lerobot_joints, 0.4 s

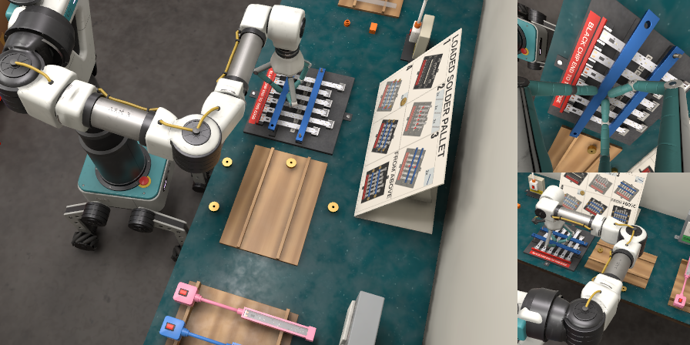R joints 87 15 -89 98 82 -90 92, 571 66 21, 0 0 -100, 99 -16 0, 16, tips 0 -18 166, 10 9 165, -9 9 165. Torso joints 283. Base. Camera 674 -793 1253, -10 45 -89, 99 15 -4
{"j1.pos": 87.1, "j2.pos": 15.2, "j3.pos": -88.7, "j4.pos": 97.9, "j5.pos": 81.8, "j6.pos": -90.4, "j7.pos": 91.9, "grip.pos": 9, "thumb_x.pos": 0.0, "thumb_y.pos": -17.8, "thumb_z.pos": 165.6, "index_x.pos": 9.7, "index_y.pos": 8.9, "index_z.pos": 165.0, "middle_x.pos": -9.3, "middle_y.pos": 8.8, "middle_z.pos": 164.9, "t1.pos": 282.9, "forward.pos": 0.0, "left.pos": 0.0, "turn_left.pos": 0.0}

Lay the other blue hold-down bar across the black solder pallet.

{"j1.pos": 85.9, "j2.pos": 15.0, "j3.pos": -89.5, "j4.pos": 97.4, "j5.pos": 80.5, "j6.pos": -89.4, "j7.pos": 91.7, "grip.pos": 1, "thumb_x.pos": 0.0, "thumb_y.pos": -10.5, "thumb_z.pos": 162.4, "index_x.pos": 7.0, "index_y.pos": 4.2, "index_z.pos": 162.5, "middle_x.pos": -7.2, "middle_y.pos": 3.0, "middle_z.pos": 162.7, "t1.pos": 283.0, "forward.pos": 0.0, "left.pos": 0.1, "turn_left.pos": 0.0}
